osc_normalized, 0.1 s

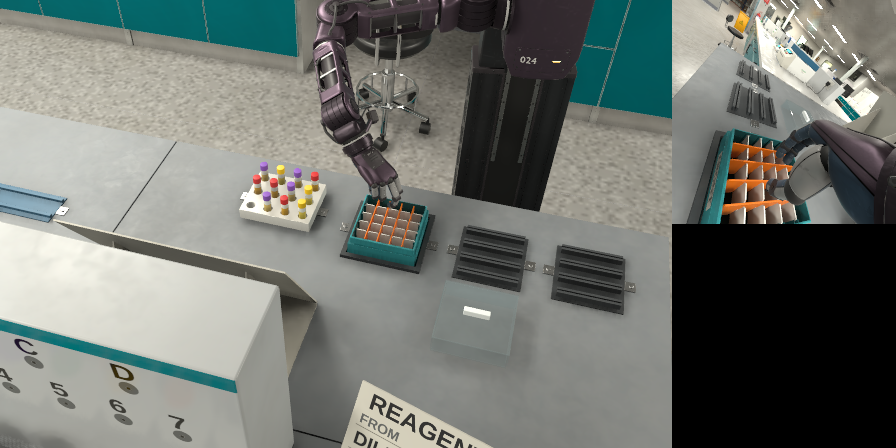R 472 -326 98, 6 12 -99, 66 74 13, 26, tips 12 20 104, 20 59 105, 6 59 105, -8 34 55, -18 32 50. Base. Camera 1581 -300 1158, -69 -8 -72, -11 99 -1

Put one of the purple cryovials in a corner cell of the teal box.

[-0.025, -0.051, -0.001, -0.009, 0.013, -0.115, 0.34, 0.000, 0.000, 0.000, 0.000, 0.000, 0.000, 0.000, 0.000, 0.000, 0.000, 0.000, 0.000, 0.000, 0.000, 0.000, 0.000, 0.000, 0.000]
